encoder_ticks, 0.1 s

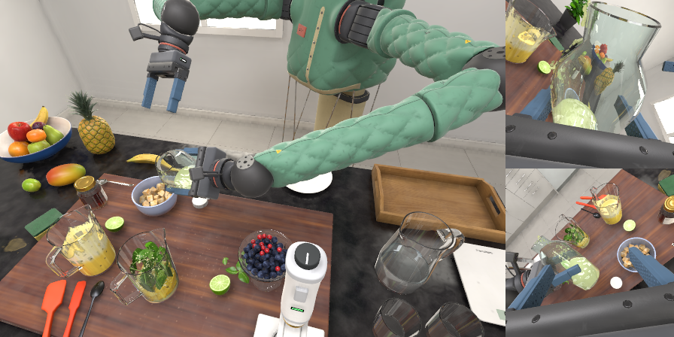R joints 96 5 -84 84 -116 66 -110, 871 311 404, 55 39 -74, 31 -92 -25, 110. L joints 107 67 -123 93 5 30 -62, 890 417 281, 56 -78 -27, -55 -60 58, 83. Torso joints 792. Camera 967 926 718, -36 -64 -67, -86 51 -2
3141,2108,1090,2998,729,2804,799,110,3265,2809,651,3106,2107,2384,1344,83,792

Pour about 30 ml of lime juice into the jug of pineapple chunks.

3141,2108,1090,2997,730,2804,798,110,3291,2856,639,3181,2028,2342,1311,73,793
